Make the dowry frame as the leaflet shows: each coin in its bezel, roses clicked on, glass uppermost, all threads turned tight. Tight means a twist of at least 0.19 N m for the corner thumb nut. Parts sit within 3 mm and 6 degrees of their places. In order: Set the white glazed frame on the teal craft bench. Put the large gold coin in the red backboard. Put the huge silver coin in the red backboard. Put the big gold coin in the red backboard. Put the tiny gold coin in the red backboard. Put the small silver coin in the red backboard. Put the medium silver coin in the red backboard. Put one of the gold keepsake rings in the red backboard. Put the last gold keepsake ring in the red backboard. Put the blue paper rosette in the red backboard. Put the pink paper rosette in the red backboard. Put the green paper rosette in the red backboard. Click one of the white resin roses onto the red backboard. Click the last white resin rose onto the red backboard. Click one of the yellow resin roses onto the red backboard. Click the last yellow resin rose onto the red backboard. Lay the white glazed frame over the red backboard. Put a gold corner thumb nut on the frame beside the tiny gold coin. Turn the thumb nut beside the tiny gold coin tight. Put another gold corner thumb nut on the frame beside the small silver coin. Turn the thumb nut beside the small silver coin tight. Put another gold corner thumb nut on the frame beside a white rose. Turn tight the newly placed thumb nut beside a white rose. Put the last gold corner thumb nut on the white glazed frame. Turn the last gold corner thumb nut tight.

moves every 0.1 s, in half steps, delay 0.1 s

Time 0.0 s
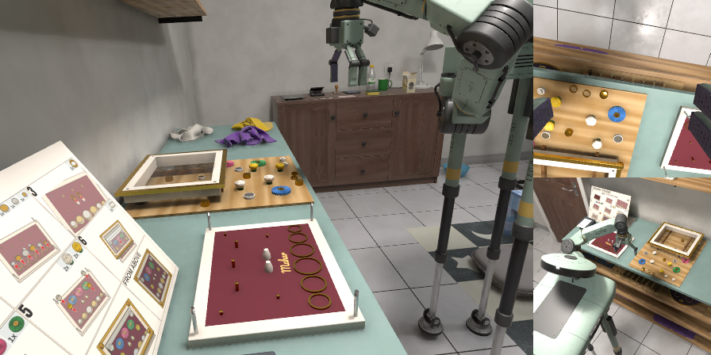C521 R548526478500600500525500403120e601502414

hold
B496497497
B486490488
B473481478
B462473469
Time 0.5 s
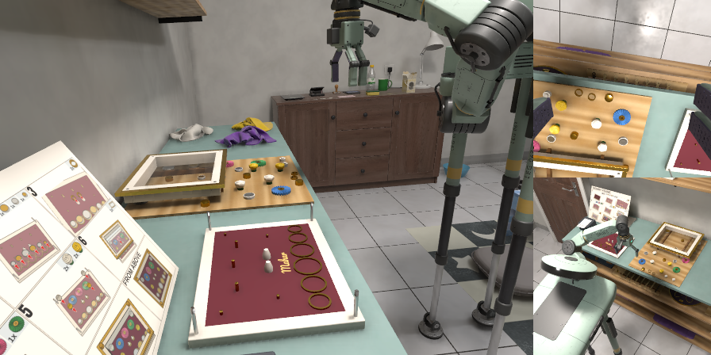C521 R550526484500600501523501403120e602502418

B456469464
B457469465
B463473469
B473481477
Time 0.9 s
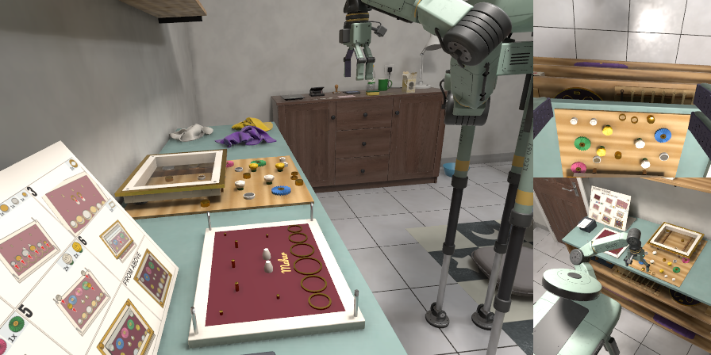C521 R565526516500600500513500401120e608502443

B486490488
hold
hold
hold
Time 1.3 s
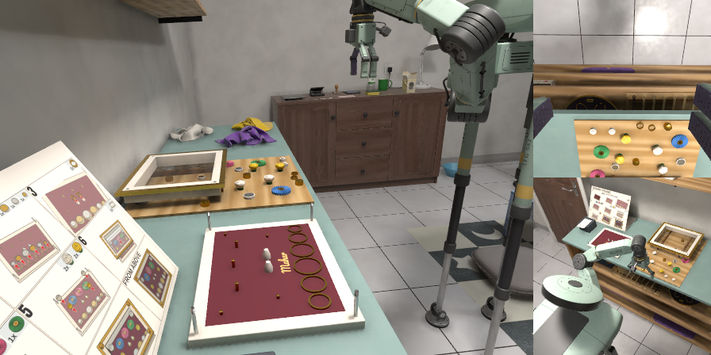C521 R570526524500600500510500400120e612502454

hold
hold
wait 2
E508499
E525498
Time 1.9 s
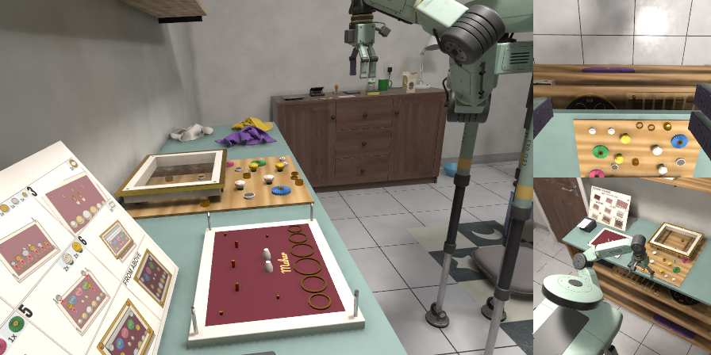C521 R569526524500600500510500400120e612502453

E540497
E539497
hold
hold
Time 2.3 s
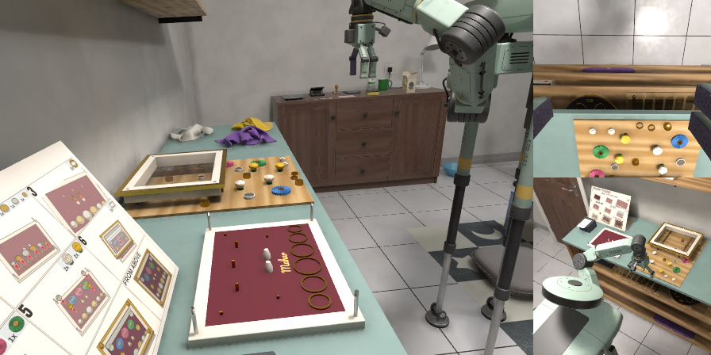C521 R569526524500600500510500400120e612502453

hold
hold
hold
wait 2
R498502502507496497460
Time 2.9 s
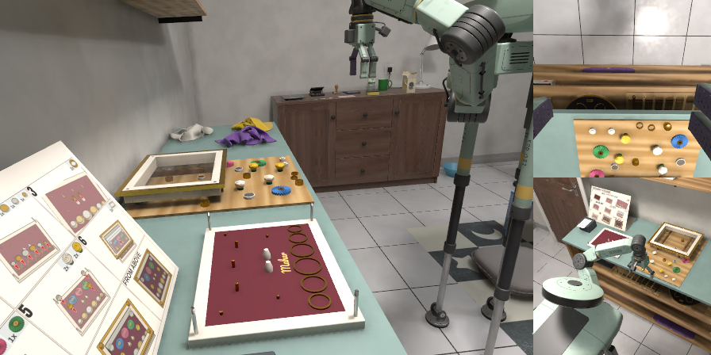C521 R569526524500600500510500400120e612502453

R493506503516492493500
R489512506527486485500
R482516511541480478500
R471514515555472470500
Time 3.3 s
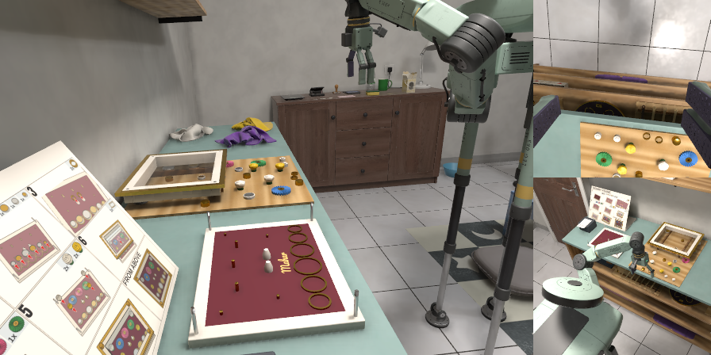C521 R568528525507598516518514403106e611506451

R460508516569464463500e492594458
R448500514578458454500e496610456
R439494510582456449500e497622463
R427488506582454445500e495628473
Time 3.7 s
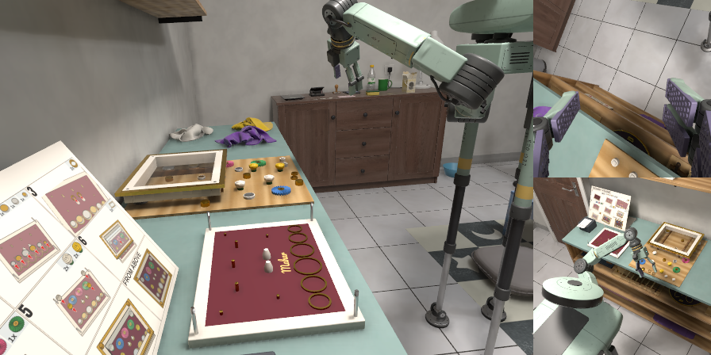C521 R558529529522572566552548430080e609525442

R418482500580456447500e500628482
R415480497575460450500e502622492
R413482495571464449500e504616501
R408486492567466448500
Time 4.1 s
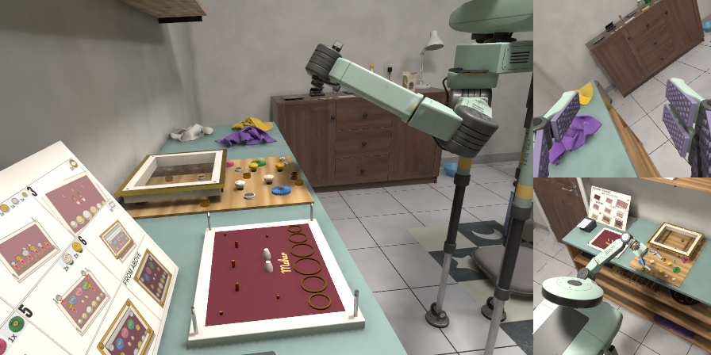C521 R541525529514515598587546481080e608552438

R406488489565466450500
R404492489559466451500
R401496486555466448500e504576519
R402502482549468449500e505558517
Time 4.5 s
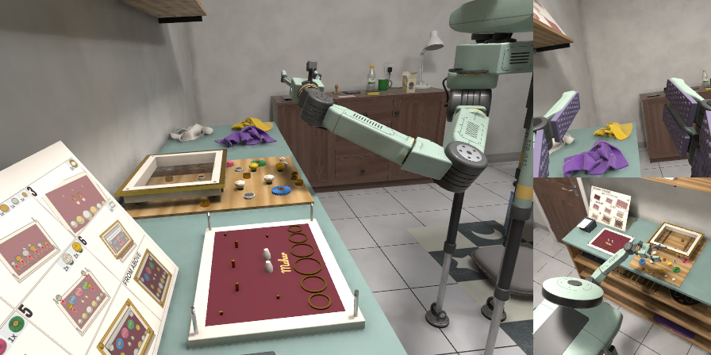C521 R520523526486469594598509518080e608574442

R400510480545468448500e502550519
R401516476541468449500e501538516
R407520475537468448500e500522510
R409524474533468445500e495506505
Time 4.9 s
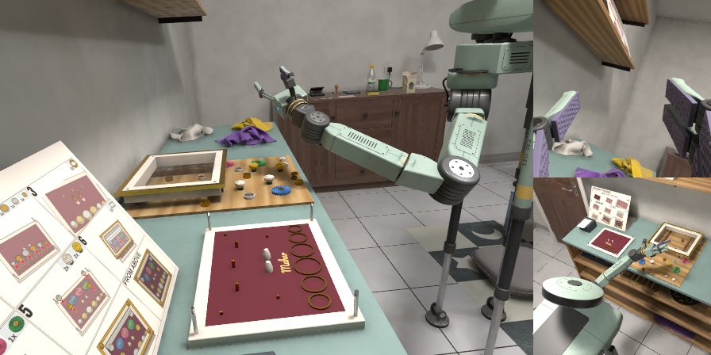C521 R498526521451454574586464535080e608584446

R414530473531470445500e489492502
R420534474529470447500
R427536475527472446500
R433538476525472446500
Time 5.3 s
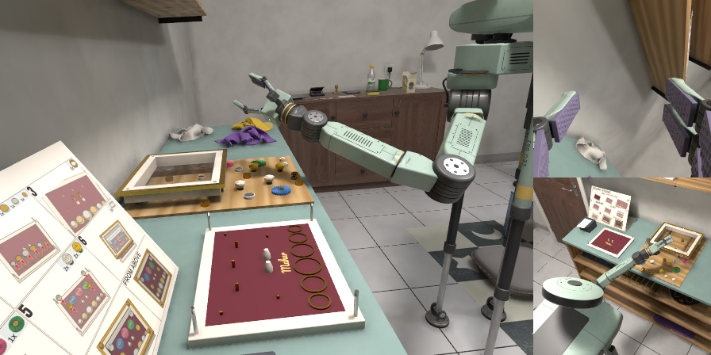C521 R480533516421466550556426537080e606583446

R440540476523472445500e474440497
R447542477521474447500e471436500
R454546475519472447500e471424500
R463548470518470449500
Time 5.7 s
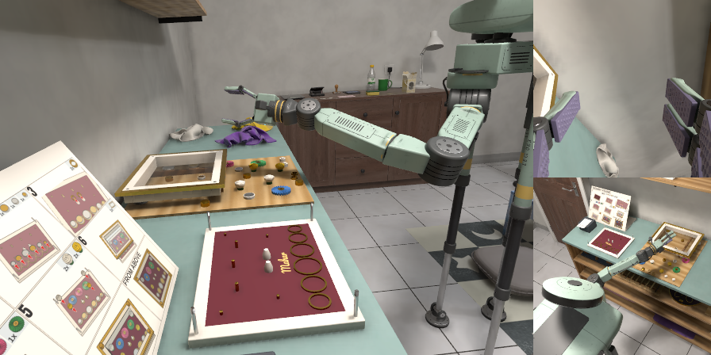C521 R467542510405494529515405529080e601571446

R470550465516468448500
R479554463514468448500
R487554461513470447500
R497554463512472449500
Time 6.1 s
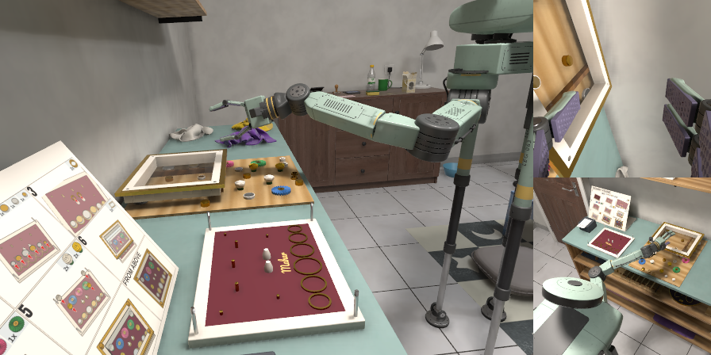C521 R461554502405529508472405515080e594557448

R508550469512474451500
R515542478509478457500
R517532487507484463500
R518524491506488471500e484474517
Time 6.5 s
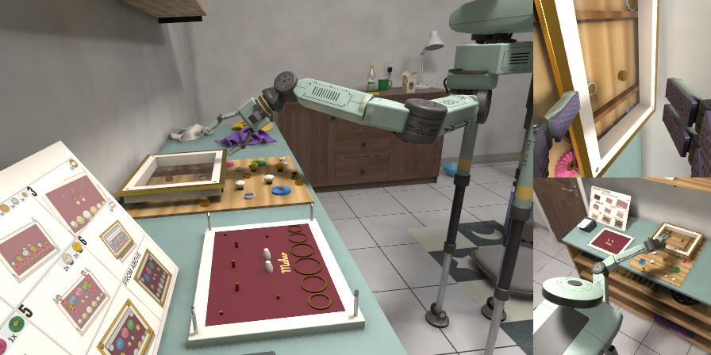C521 R463564496420559496441420500080e589548453

R515516495505490476500
R511510498503494484500
R508506500502496490500
R504504499
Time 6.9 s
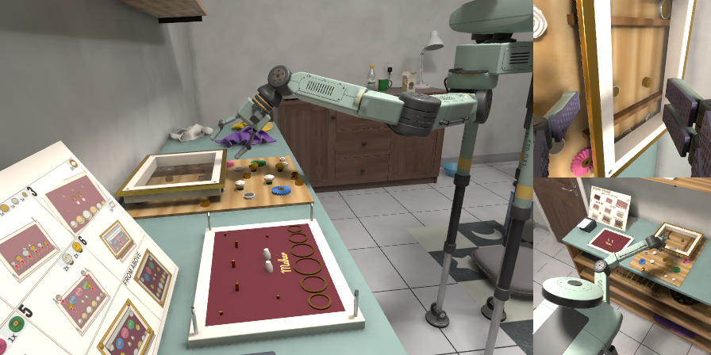C521 R466568496430571494429430494080e586544456

hold
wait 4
R498500498
hold
hold
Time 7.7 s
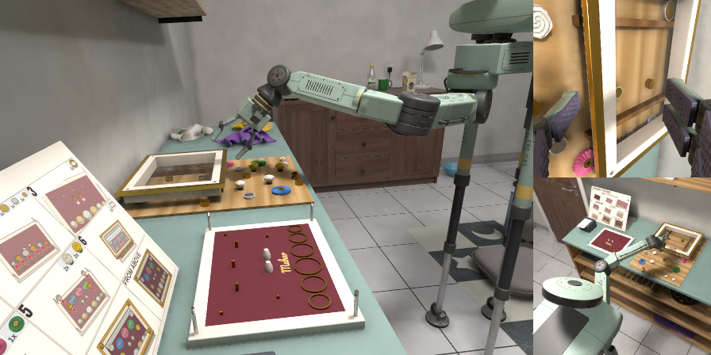C521 R466568495431572493429430493080e586544456

hold
R498510502499500504500
R497520504498500508500
R494530501498500512500
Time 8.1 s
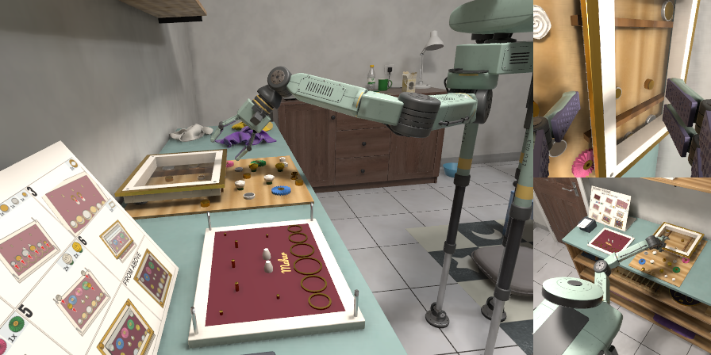C521 R466569495429570493430429493080e586544456

R490534498498500518500
R490536500498500520500
R490538500498500522500
R488536498497500524500e517544487
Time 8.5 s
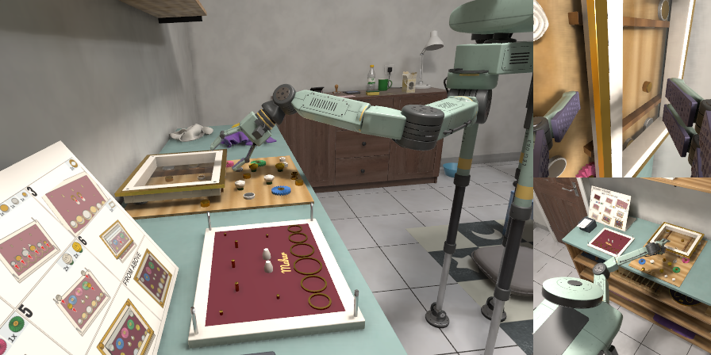C521 R464575495422562492438422494080e588551453

R488532498497500524500e514542491
R488522500499500524500
R488516500499500524500
R488504500497502524500
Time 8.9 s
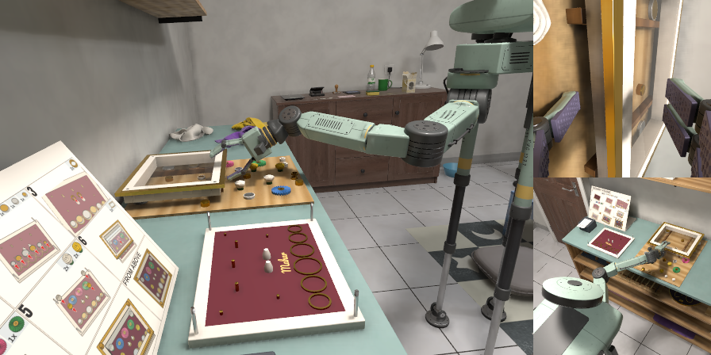C521 R461582495411545491455411495080e591561451

R488500500497502524500
R486500497497500524500
R486502497498500522500
R484500499498500518500
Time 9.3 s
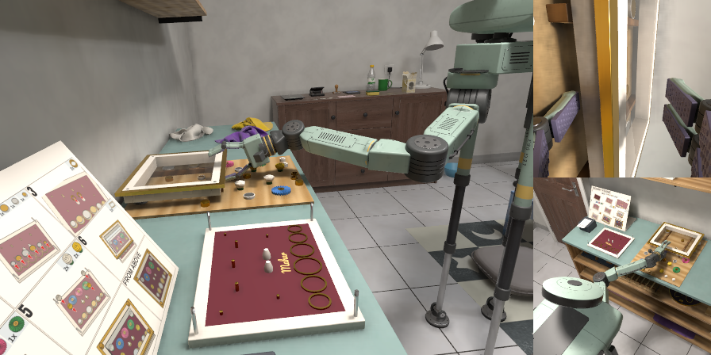C521 R459583495405529491471404498080e593571452

R486500499499500514500
R488500500500500510500
R492500498499500506488
R498500500499500504500
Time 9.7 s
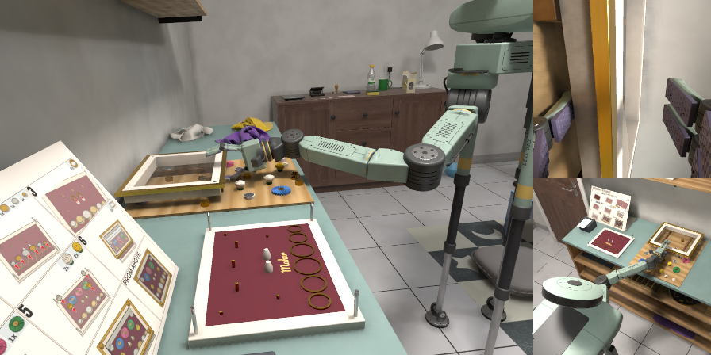C521 R456583495402520491480402498080e593577454

R504500501500500502476
R508494502499500504500
R508490500499498506476
R506492499499500506500
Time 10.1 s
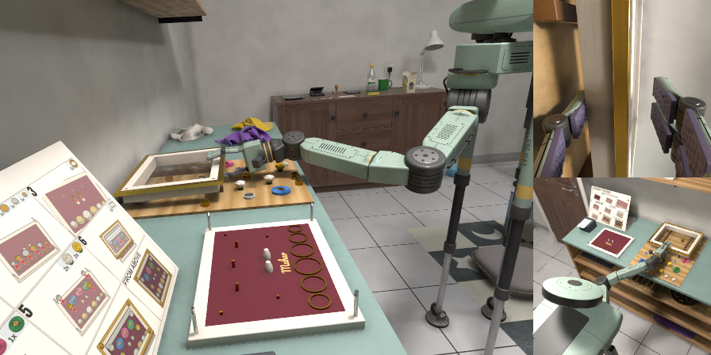C521 R457583495402518491482402499053e594579454

R504492501499500506460
R504492501501500504460
R502494500501500504460
R500494498499500504500
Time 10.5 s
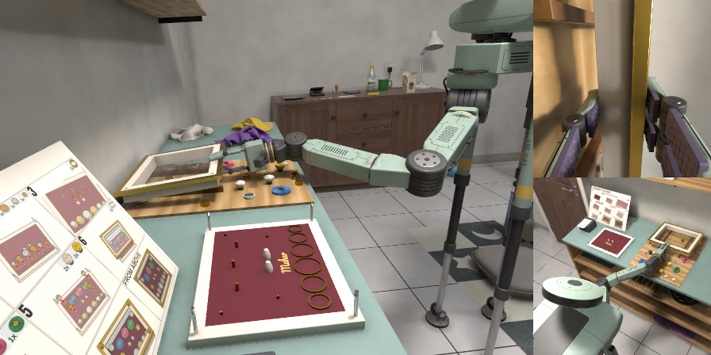C521 R457581495401514491486401499036e595581454

hold
hold
R502498500
hold
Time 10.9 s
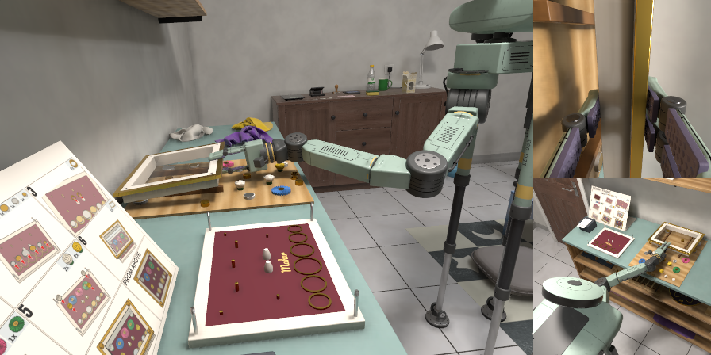C521 R457581495401513491487401499036e595582454

hold
R506490501500500502500e501492494
R512480502499500506500
R520466504497500514500
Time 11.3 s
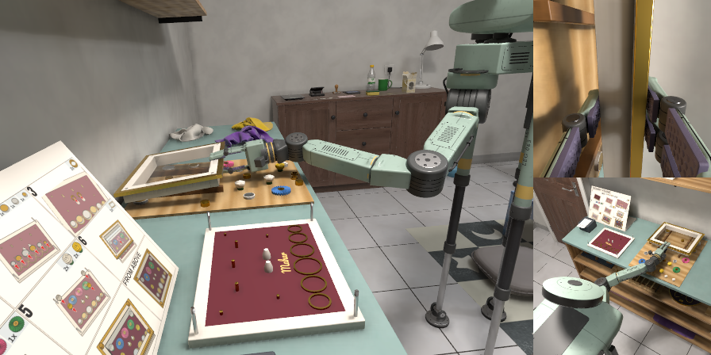C521 R458581495401513491487401499035e595582454

R527456507498500522500
R531452518499500526500
R535456527499502524500
R540466543499502516500
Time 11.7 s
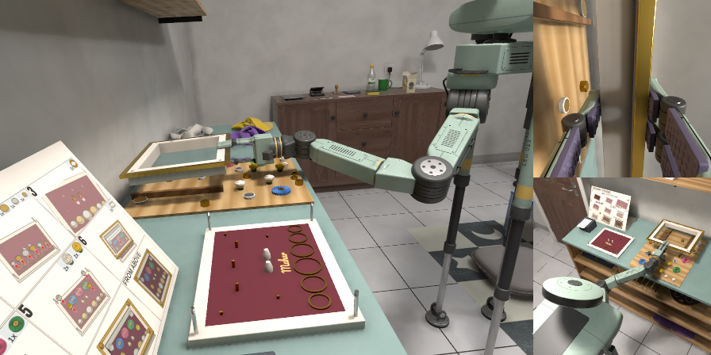C521 R464573498401500490499400501035e599586453

R544472554
R546482568
R544490576e492522521
R545494582e489524526
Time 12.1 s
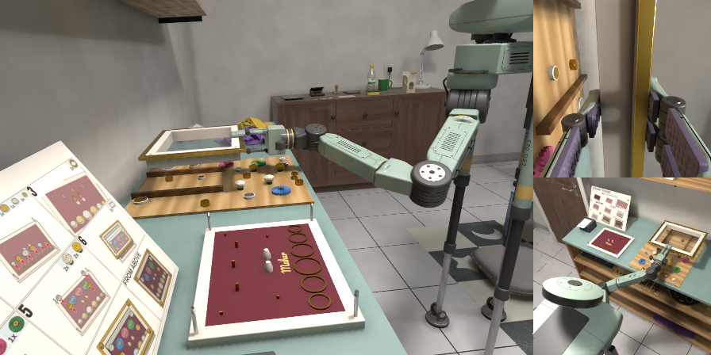C521 R474569510401498490502400501035e599589455

R545492582e486524530
R545494582e484522531
R545496582e481520533
R545498582e478518536
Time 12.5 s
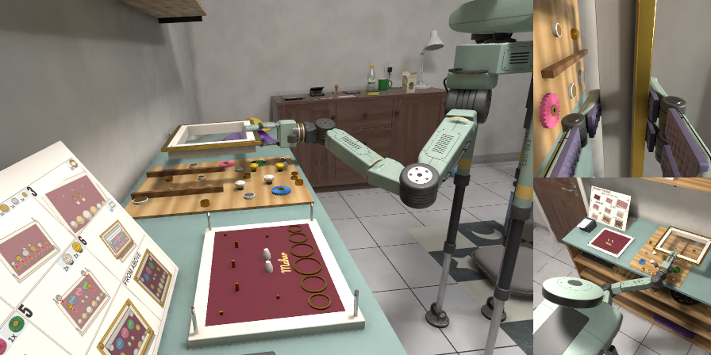C521 R484568527401498489502400501035e595593461

R545496582e478518540
R546496585e477518542
R545494580e477514544
R545496580e474512548
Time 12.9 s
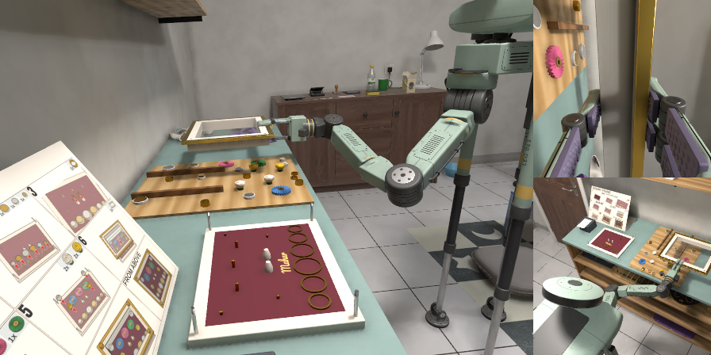C521 R494568545401498490502400501035e589596470

R545496580e473508552
R543496580e475508554
R543496580e474506558
R545496580e476504560
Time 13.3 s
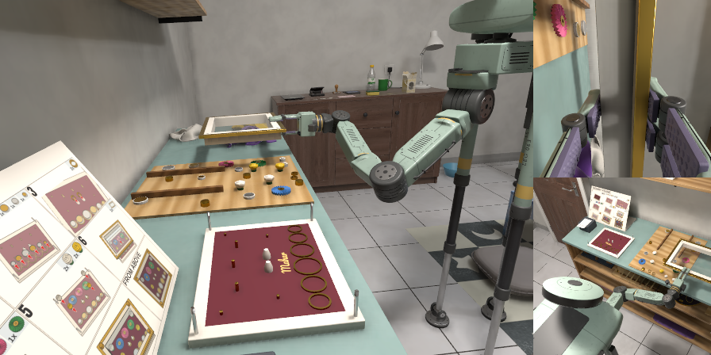C521 R503568562401498490502400501035e583598482

R545496580e477500563
R545496580e479498565
R545496580e480498567
R546498578e484498568
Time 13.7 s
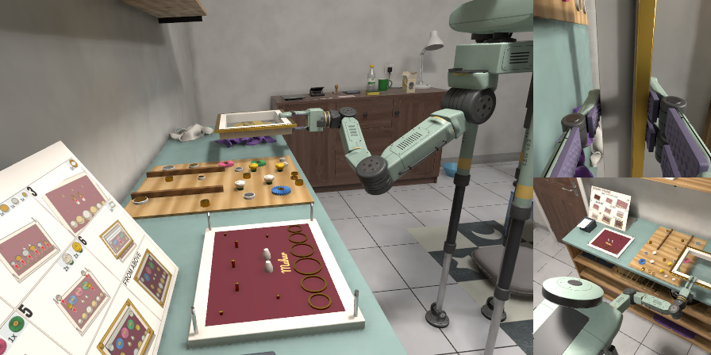C521 R513568579401498490502400501035e577598498

R544500578500504508500e488498569
R538510567e500510559
R532518555e518532555
R524530542502502502500e531548547
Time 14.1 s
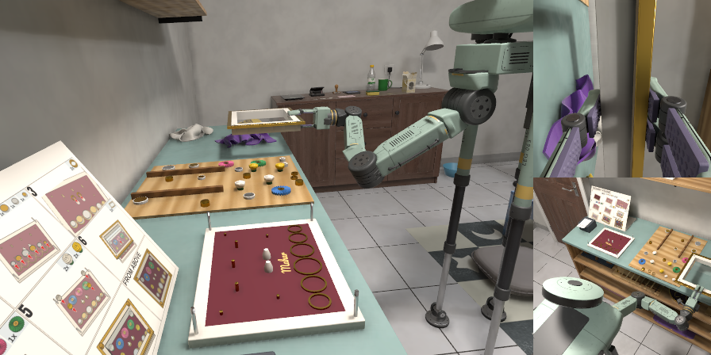C521 R522570595401497490503400501035e575599513

R516536530502502498500e534546535
R510542520501500494500e528534522
R506542511501500494500e518522510
R503544507501500496500e516518501
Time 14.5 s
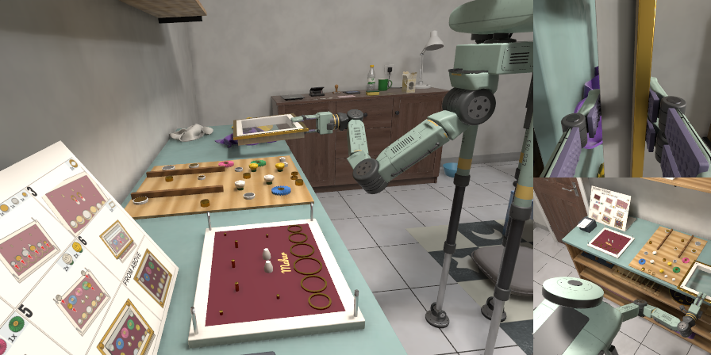C521 R525579601401503490497400500035e581608521

R500540502501500496500e513516496
R500532498e511510496
R500524498496500497500
hold
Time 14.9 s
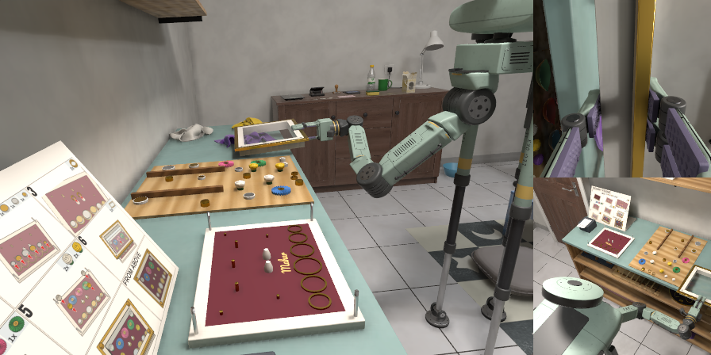C521 R525587601401505491496400497036e585611521

hold
R500502500
hold
R498504502493500493512
R498502502
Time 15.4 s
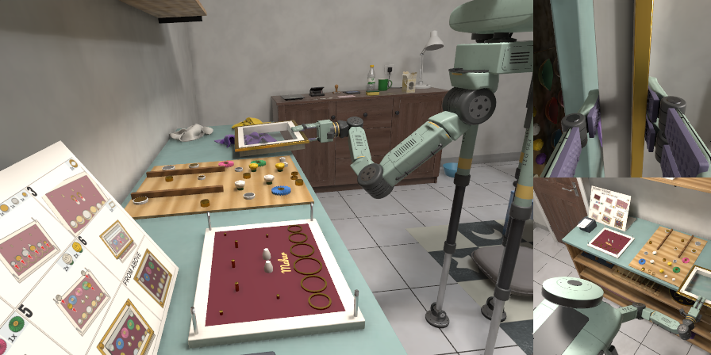C521 R525588601401505491495400497035e585612520

R498496500495498495523
R498494500
R498498500498500500518
R498504500
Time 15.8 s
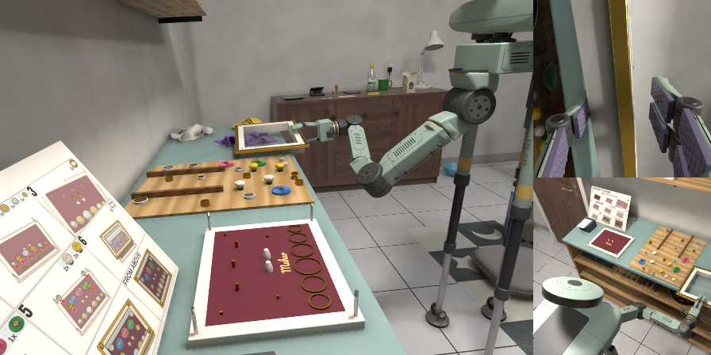C521 R525588601401508490492400499058e585611521

R498506500500500502505
R498508500499500504500
R498508500499502504500
R500508502500512502500
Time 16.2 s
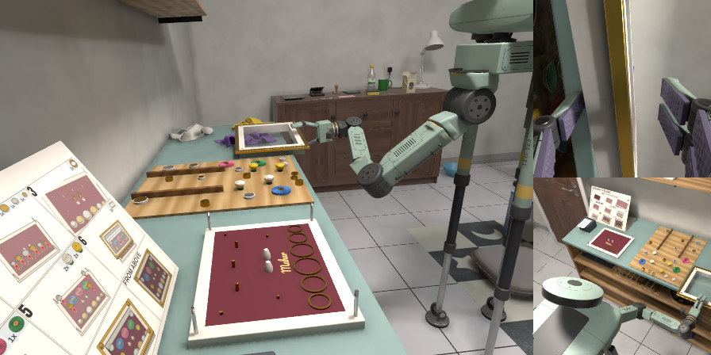C521 R524589601401507490493400499071e585612521

R500510502500524500500
R502510502500530498500
R504510503499530494500
R510508502499526485500
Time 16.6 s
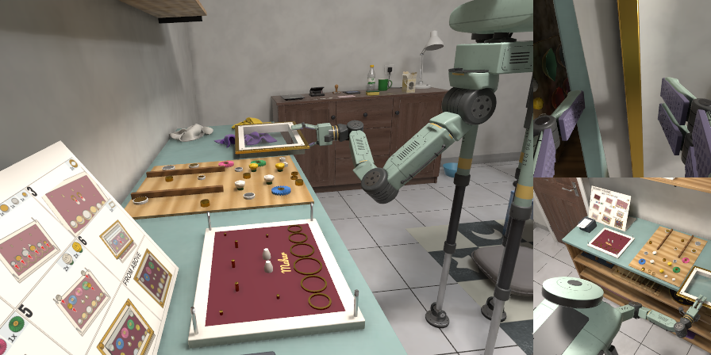C521 R524591601400506502494400500071e587614512

R515502499496520477500
R521498496494518470500e491490484
R522494494493514466500e485484495
R524492493491512464500e480480506
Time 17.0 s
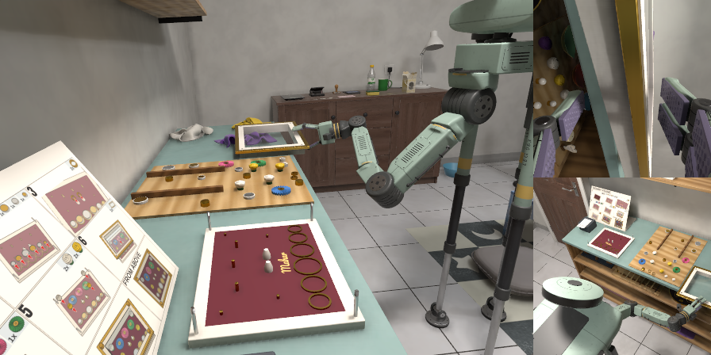C521 R528592602405522521479402505072e588614505

R522486492491512464500
R518476493489512463500
R513464495489512463528
R507458495488510467500
